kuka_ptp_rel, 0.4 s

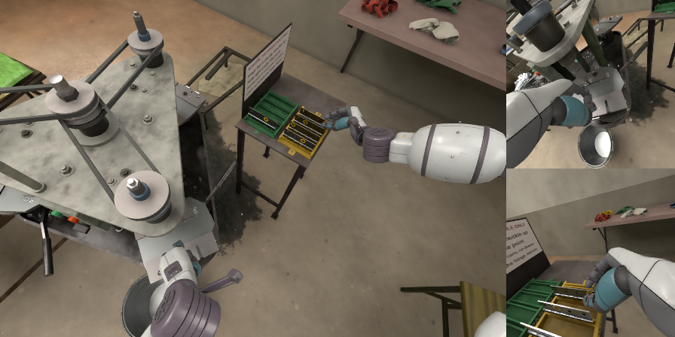R joints 86 118 -76 117 23 -43 157, 520 -824 789, 68 -8 -73, -5 -100 7, 14, tips 21 41 154, 30 75 155, 6 75 154. L joints 112 19 -72 119 51 -100 72, 630 -135 781, -13 4 -99, -95 29 13, 0, tips 45 -96 117, 40 -137 149, 7 -50 80. Torso joints 209. Base. Camera 512 -158 1461, 18 -44 -88, -85 -52 8

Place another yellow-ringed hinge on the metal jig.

R: PTP_REL {A1 0.12, A2 -0.19, A3 -0.13, A4 -0.12, A5 -0.07, A6 -0.05, A7 -0.02}
R: GRIP(13.3)
